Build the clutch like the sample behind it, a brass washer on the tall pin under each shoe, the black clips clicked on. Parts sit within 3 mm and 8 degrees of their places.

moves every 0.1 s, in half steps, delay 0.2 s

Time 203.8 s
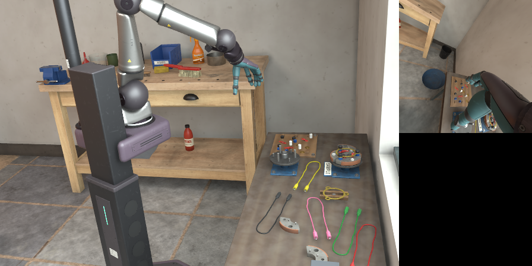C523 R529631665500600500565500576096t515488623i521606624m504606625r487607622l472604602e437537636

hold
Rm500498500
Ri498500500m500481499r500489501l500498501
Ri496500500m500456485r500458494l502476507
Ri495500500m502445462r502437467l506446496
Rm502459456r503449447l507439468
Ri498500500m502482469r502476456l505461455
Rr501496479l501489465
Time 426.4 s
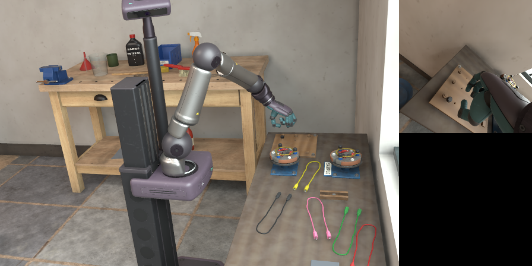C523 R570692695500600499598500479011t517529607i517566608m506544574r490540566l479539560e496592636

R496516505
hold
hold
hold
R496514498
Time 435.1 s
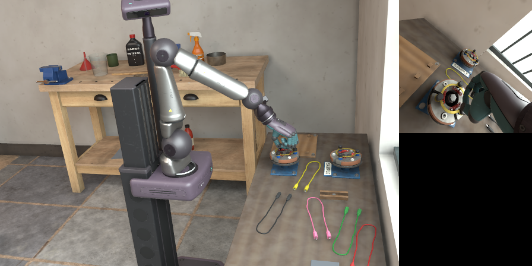C523 R563684629500600500596500473000t517541606i519551607m506543572r490541565l479539558e460584636

R512514504t502511493m500500497r500500497l501501498
R503520500m500500497l500500498
R499520498t501510495i501491495m500500497r500500497l500500498
R497524500t502511494i502490494m500500497l500500498
Rm500500497r499501497l500501498
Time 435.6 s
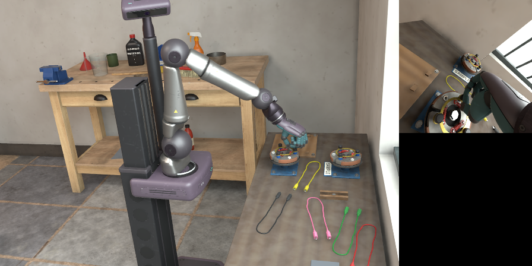C523 R570685630500600500596500473000t517541606i520550607m506543568r491540561l479540555e470584631

Ri502490494m500500497l500501498
Rm500501498
Ri502490495r500501499l500501499
R495520496m500501499l500501499
Rm500501499r500501499
R495518496
R495502496t502508497i501494497m500500502r500500501l500499501
R490486500t501502502i500500502m500499512r500498510l501497509
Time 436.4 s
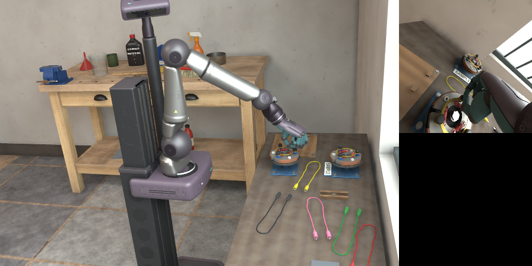C523 R571686631501600500596499474000t517541605i520551606m506545563r490542556l478542551e471585631

R472484520
R450484543t501502499i501497499m500500507r500499506l501499506
R435490563t501508495i501491495m500500499r500501499l500501499
R430496567t502512492i502488492m500500497r500500497l501500497
R447502550m500500497r500500497l501500497
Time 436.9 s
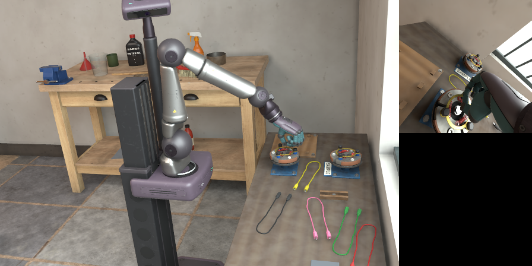C523 R566684634500600500596500473000t517541607i520552608m506544573r490540565l479539559e466584633

R468510528m500500497r500500497l501500497
R486518512m500500497r500500497
R497522502m500500497r500500497l500500498
R500522500t503507496i501494496m500500497r500501497l500500498
R496524498t503511494i502491494m500500497l500500498
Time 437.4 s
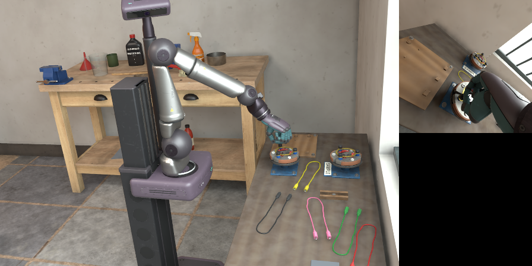C523 R558685642500600500596500473000t516541606i520550607m506544568r490540561l479539555e458584636

Ri502490494m500500497r500501497l500501498
Rm500500497
R497520495m500501498r499501498l500501499
Rl500501499
Rm500501499r500502499
Rl500501499
